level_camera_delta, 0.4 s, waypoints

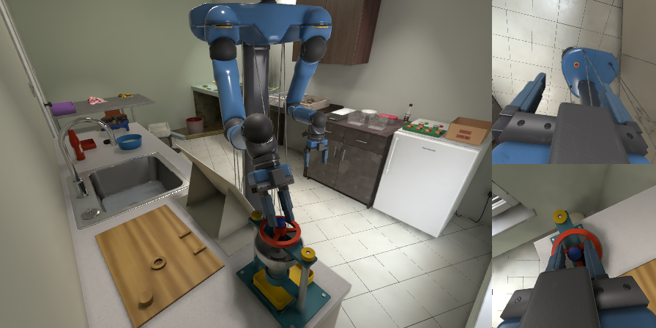R 76 371 429, 23 82 -53, -92 0 -40, 35. L 349 557 1074, 3 99 -10, -95 0 -30, 94. Base. Camera 634, -1 46 89, 100 2 0

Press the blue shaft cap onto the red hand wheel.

R496473509500500500500 L500500500 B500500500
